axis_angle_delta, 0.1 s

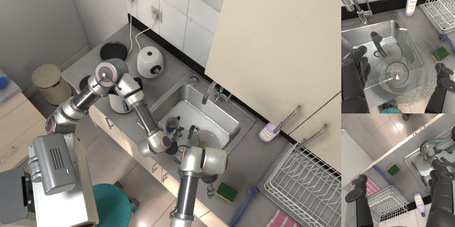R 581 -150 392, 0 0 -100, 0 100 0, 126, tips 0 -75 145, 23 74 147, 0 74 147, -23 74 147. L 586 48 246, 75 8 -66, 10 -99 0, 126, tips 0 86 138, 23 -68 147, 0 -69 146, -23 -65 147. Base. Camera 347 -316 1441, 17 40 -90, 95 -31 4

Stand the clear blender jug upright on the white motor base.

right position: -0.2 0.0 0.1; rotation: 0.15 -0.99 0.05 0.2
left position: -0.2 0.0 0.3; rotation: 0.49 -0.85 0.19 0.3; gripper: 12.2; thumb: 0.0 -2.0 0.9; index: 0.0 2.1 0.3; middle: 0.0 1.8 0.4; ring: 0.0 1.9 0.3
base: -1.4 -0.9 6.7
